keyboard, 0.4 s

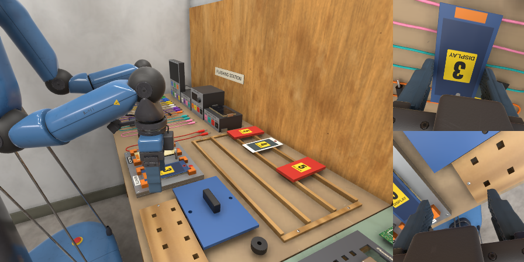R -103 327 454, 0 100 0, 4 0 -100, 76. L -228 374 985, 2 100 1, -90 2 -43, 65. Base. Camera 405, -1 42 91, 100 2 0

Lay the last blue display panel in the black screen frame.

L> d28 r3 s98 e31 j1 x5
